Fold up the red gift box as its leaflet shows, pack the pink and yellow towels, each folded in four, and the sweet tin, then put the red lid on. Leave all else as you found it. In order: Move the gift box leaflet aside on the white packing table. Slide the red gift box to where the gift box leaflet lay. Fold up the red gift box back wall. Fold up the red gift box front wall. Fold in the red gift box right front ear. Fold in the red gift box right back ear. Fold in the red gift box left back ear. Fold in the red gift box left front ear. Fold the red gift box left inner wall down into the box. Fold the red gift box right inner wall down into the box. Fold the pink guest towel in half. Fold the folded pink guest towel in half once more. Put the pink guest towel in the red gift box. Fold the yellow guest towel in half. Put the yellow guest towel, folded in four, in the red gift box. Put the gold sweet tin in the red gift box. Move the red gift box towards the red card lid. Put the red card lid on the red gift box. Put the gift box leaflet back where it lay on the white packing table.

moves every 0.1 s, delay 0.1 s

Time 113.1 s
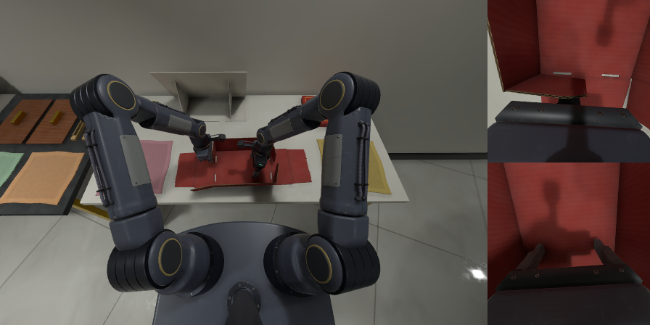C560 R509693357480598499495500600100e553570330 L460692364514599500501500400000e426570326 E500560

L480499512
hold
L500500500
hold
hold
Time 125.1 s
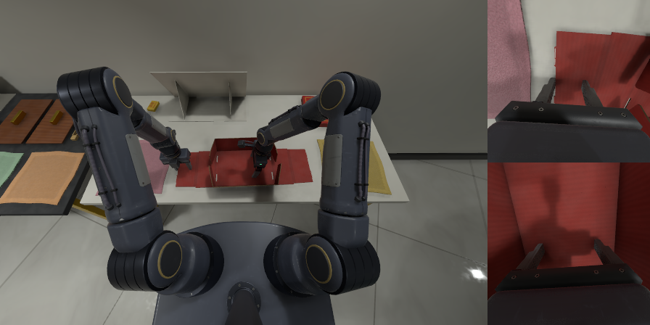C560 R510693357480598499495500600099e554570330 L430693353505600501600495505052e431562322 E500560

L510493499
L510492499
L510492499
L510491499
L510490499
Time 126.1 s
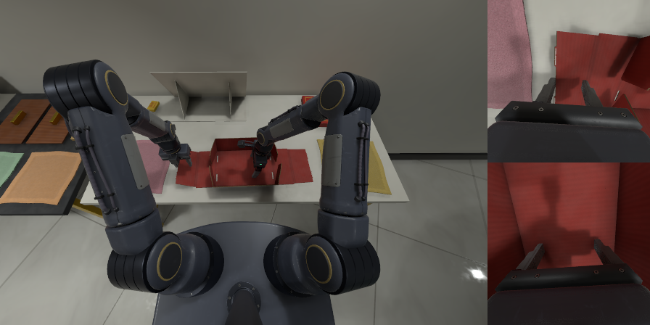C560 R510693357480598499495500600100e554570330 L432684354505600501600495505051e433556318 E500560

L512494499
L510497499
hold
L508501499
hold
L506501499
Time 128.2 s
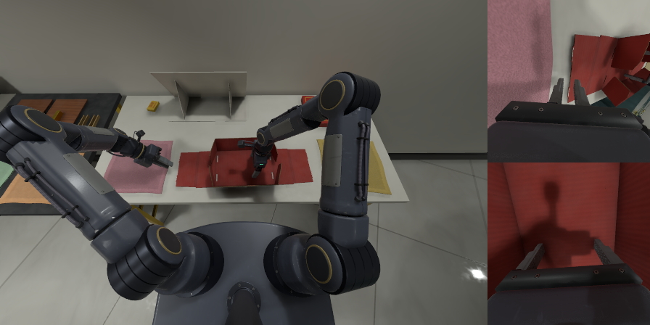C560 R510693357480598499495500600100e554570330 L417685353559581502581441503020e393574306 E500560

L498501499500500495495
L502499500500500499500
L501500499500500500497
hold
L501500500500500502500
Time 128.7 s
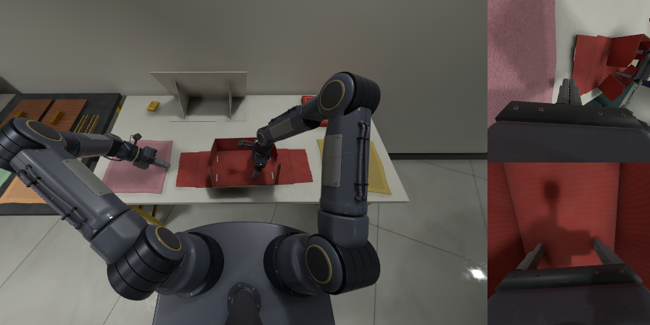C560 R510693357480598499495500600100e554570330 L415686353567574503574432503000e388580306 E500560

L502501500500500507500
L503503500499500513500
L504503500499500516500
L503504500499500517500
L502503499500500517500
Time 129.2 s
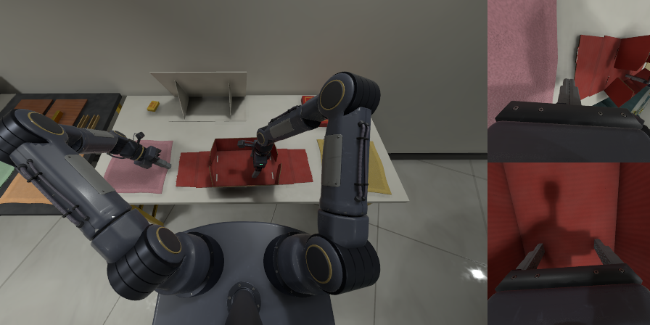C560 R510693357480598499495500600100e554570330 L416687353556583502583444504000e393575307 E500560

L503503500500500517500
L503502500499500516500
L503503500499500516500
L502504500500500515500
L502506500500500514500
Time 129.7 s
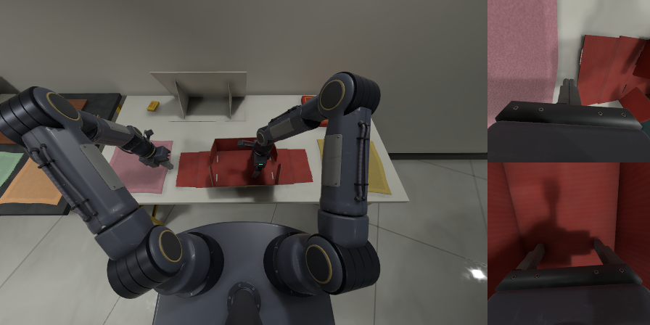C560 R509693357480598499495500600100e554570330 L417689353530596501595470505000e406566312 E500560

L502507499499500513500
L503507499499500512500
L503507499499500512500
L502506500500500512500
L504503500500500508500
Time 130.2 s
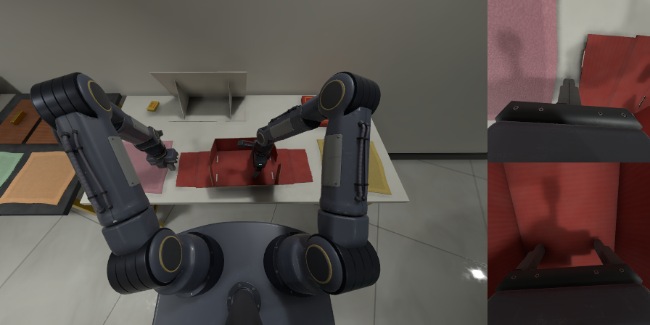C560 R509693357480598499495500600100e554570330 L418693353505600500600495505000e425564321 E500560

L504501500
L504500499
L505500499
L506499500
L506499500
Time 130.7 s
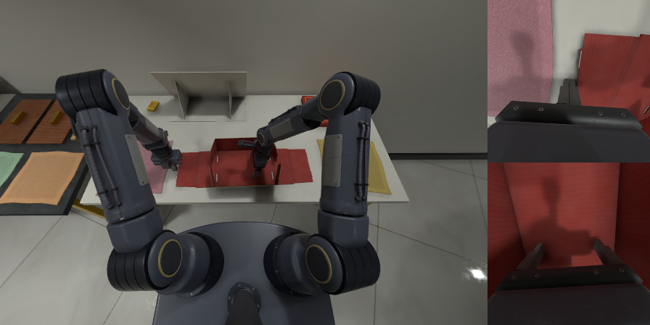C560 R509693357480598499495500600100e554570330 L420694353500600500600500505000e428564322 E500560

L505500499
L504500499
L505499499500501498500
L505498499500501495500
L505497499500500491500
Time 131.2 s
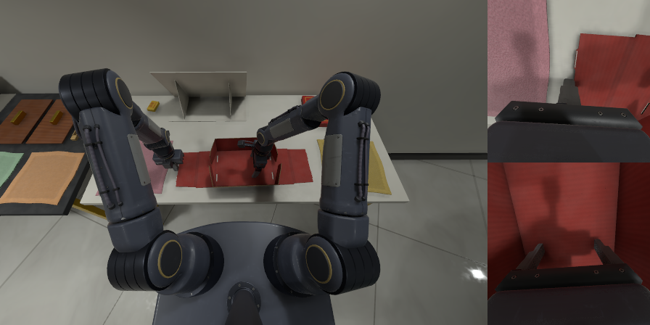C560 R510693357480598499495500600100e554570330 L421694353500600500600500505000e429563322 E500560

L506496499500500488500
L506494499500500485500
L507493499500500483500
L508493499501500482500
L509493499501500481500
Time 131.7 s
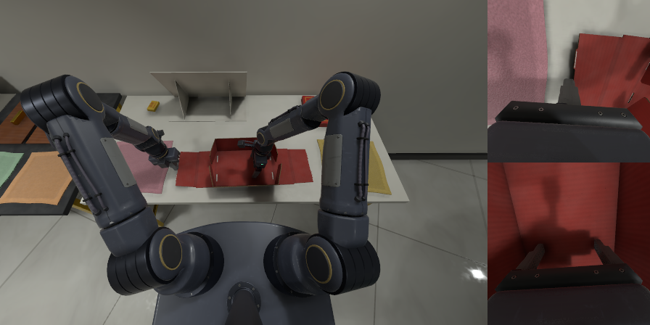C560 R510693357480598499495500600100e554570330 L422692353520598501598480505000e414565316 E500560

L509493499501501481500
L510493499500501481500
L511495499500500481500
L511496499501500482500
L510497499501500488500
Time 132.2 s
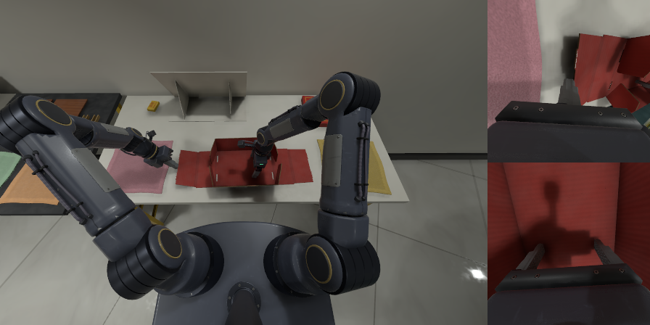C560 R510693357480598499495500600100e554570330 L424688353548587502587452504000e398571310 E500560

hold
hold
hold
hold
L506499500500500493500e495508501
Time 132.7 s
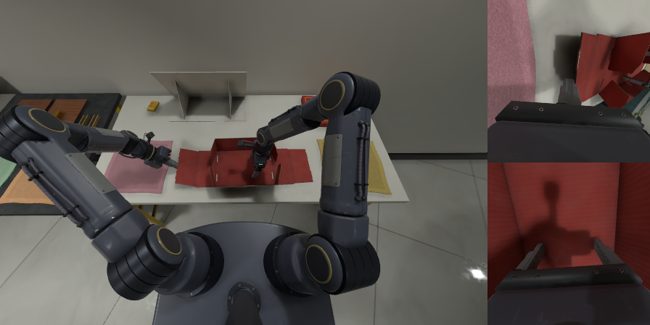C560 R510693357480598499495500600100e554570330 L426688353557582503582443504000e394574308 E500560

L509497500500500486500
L510497500501500482500
L510497500501500482500
L511497500501500484500
L513495500501500486500
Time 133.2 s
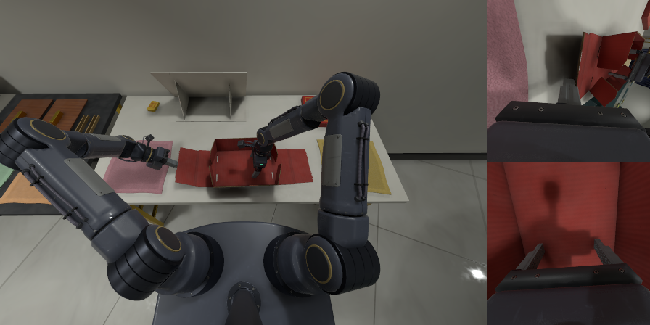C560 R510693357480598499495500600100e554570330 L429687353574568503568426503000e389583307 E500560

L510488500501500490500
L509480500500500494514
L512474500
L519472500500500500532
L526475500
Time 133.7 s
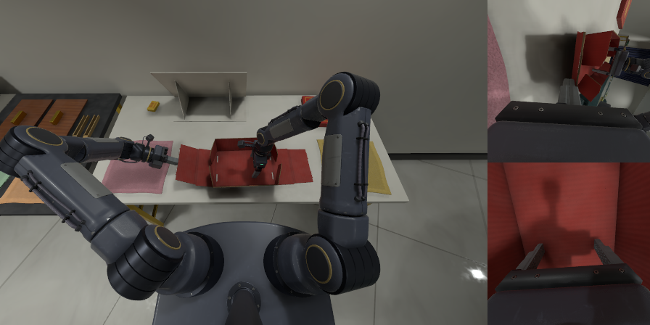C560 R510693357480598499495500600100e554570330 L434680354583556504556417503000e386584305 E500560

L530480500500500500540
L532485501500500500529
L534490501500500500527
L536497501
L534502501
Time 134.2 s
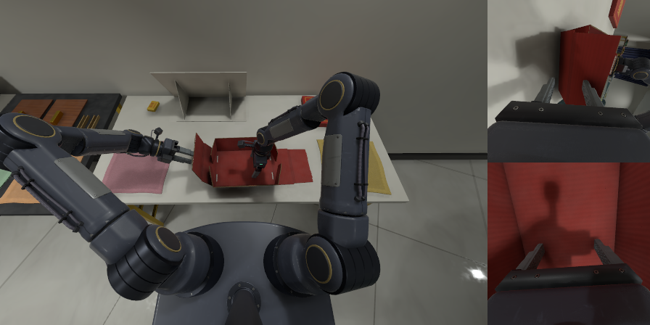C560 R510693357480598499495500600100e554570330 L448671354583556504556417503060e391576305 E500560

L530505501500500498500
L526506500500500497500
L516505500
L507502500500500499500
L501500499
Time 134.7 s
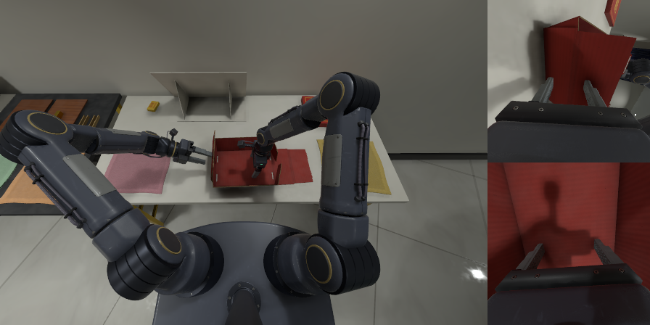C560 R510693357480598499495500600100e554570330 L462672355585553504553415503060e393579310 E500560

hold
hold
hold
L508497500500500505500
L514494500500500508500
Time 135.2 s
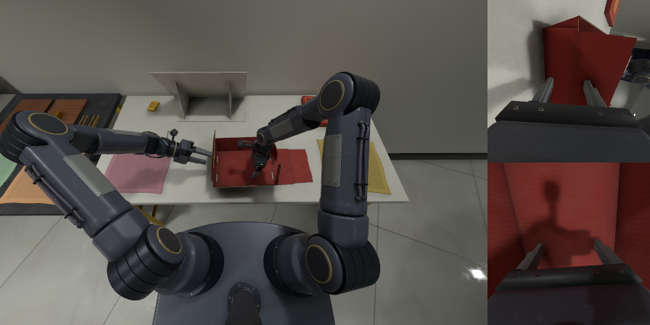C560 R510693357480598499495500600100e554570330 L462673355585553504553415503060e393579309 E500560

L518494500500501507500
L516497500500501505500
L514499500500500507500
L512500500500500510503
L510501500500500512500
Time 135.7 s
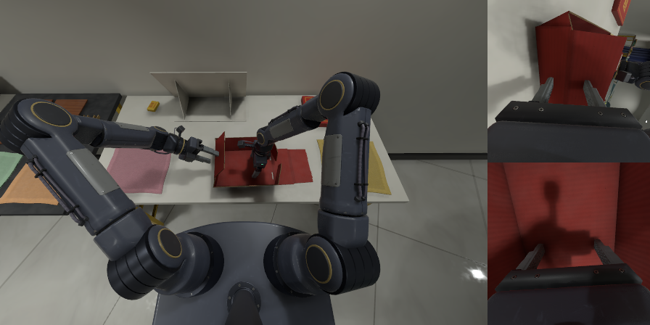C560 R510693357480598499495500600100e554570330 L468671355578562503562422503060e399572312 E500560

L507502500500500512500
L505501500500500511500
L505502500499500511500
L505502500499500512500
L504503500500500512500
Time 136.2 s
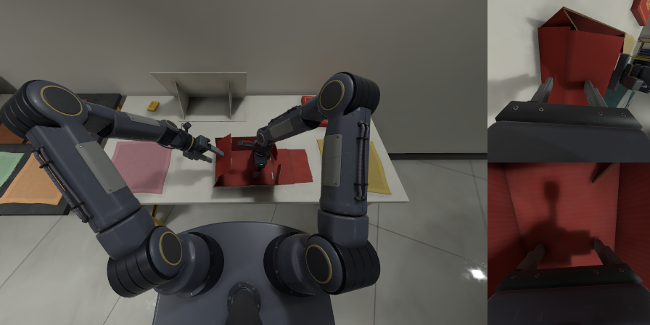C560 R510693357480598499495500600100e554570330 L471672355564577503576436504062e410564313 E500560

L504503500500500512500
L503504499499500513497
L503504500499500513500
L502504500499500512500
L501504500500500511500
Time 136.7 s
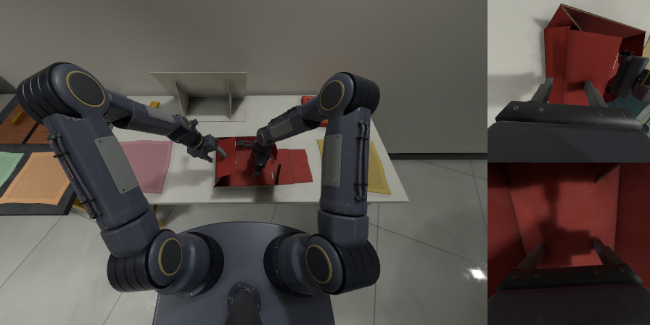C560 R509693357480598499495500600100e553570330 L472673355547588502588453504062e425556315 E500560

L500505500500500512496
L500506500499500512500
L499507500499500512500
L498507500499500513500
L497509499500500513497
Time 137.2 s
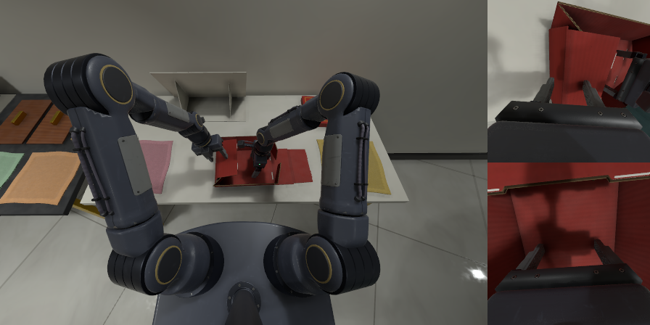C560 R509693357480598499495500600100e553570330 L473673356530595501595470504057e439552315 E500560

L497513499499500514500
L495517499499500514494
L494521499499500515500
L491526499499500516494
L490530499498500515500
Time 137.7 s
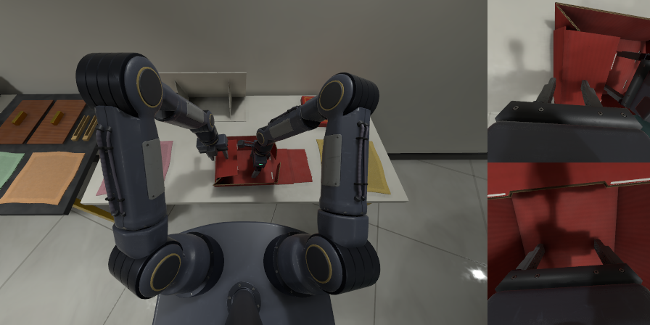C560 R509693358479598499495500600100e553571331 L473673356514599502599486504050e453550314 E500560

R499501502 L499501502500500500500
hold
hold
hold
hold
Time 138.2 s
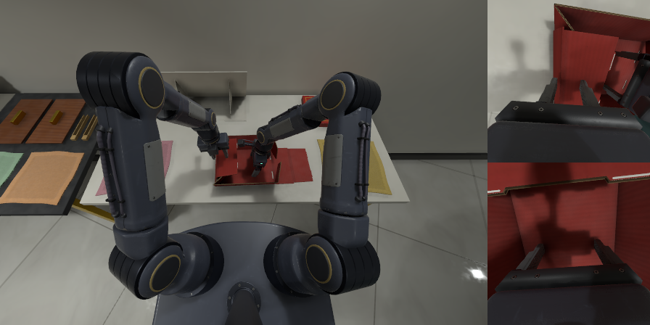C560 R509693358480598499495500600099e554570329 L474671356514599501599486504044e454549312 E500560

L497504498500500498504
L495504498500500493500
L493504497500500489500
L493504497499500489500
L493503497499500489500
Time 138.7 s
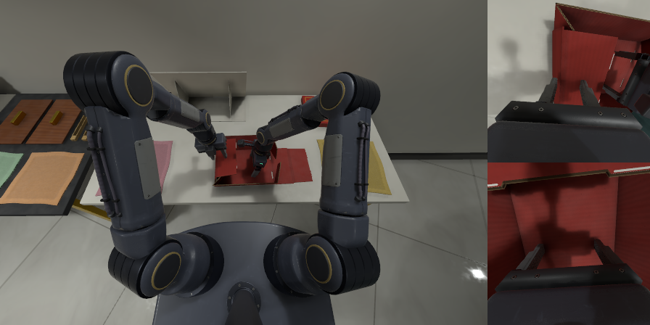C560 R509693358479598499495500600099e553570329 L473672356522598502598478504045e446550312 E500560

L493503498500500489504
L493503498500501487500
L494503498500501485500
L494503498501500483500
L494503498501500483500
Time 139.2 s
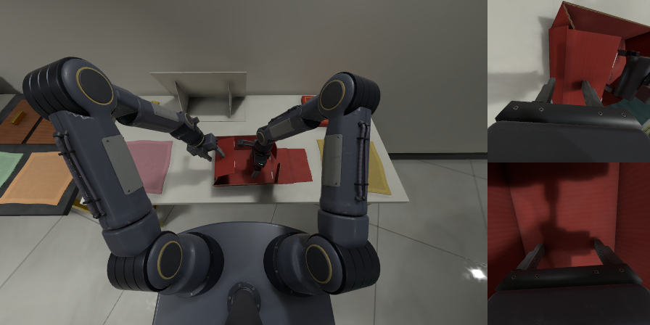C560 R509693357479598499495500600099e554570329 L470672355544590502590456504052e426555314 E500560

L494502498500500483500
L495501499500500483500
L495501499501500484500
L495501499501500484500
L496500499501500489500
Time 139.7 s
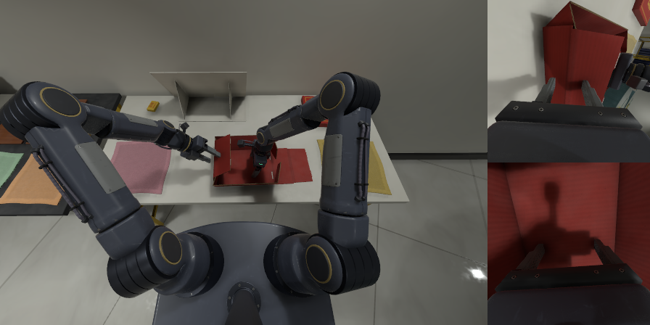C560 R509693357480598499495500600099e554570329 L468673355568573503573432503052e406566312 E500560

hold
hold
hold
R500495499
R500489499
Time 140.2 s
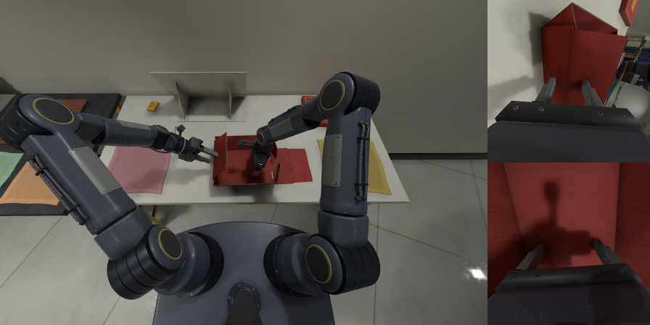C560 R509693357480598499495500600099e554570329 L467673355575566503566425502052e401571311 E500560

R500484500
R501482501
R501473505
R501463510
R501457513
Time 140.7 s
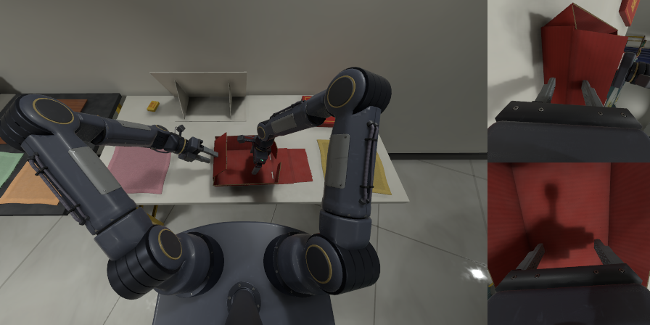C560 R509685358479598499495500600100e556565326 L467673355575566503566425502052e401571311 E500560

R501459514
R499470517
R497483521
R495492523
R495494524
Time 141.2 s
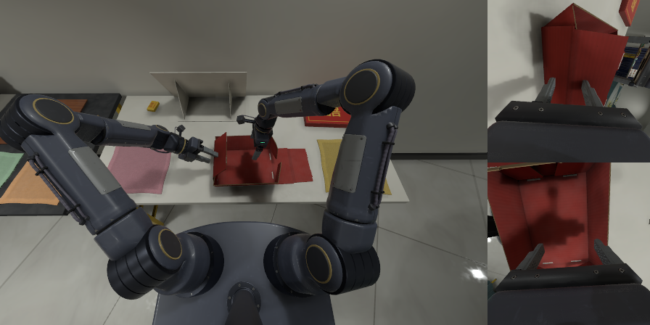C560 R509668367479598499495500600100e559559322 L467673355575566503566425503052e401571311 E500560

R497499525
R499505525
R500513517
R500518507
R501521500
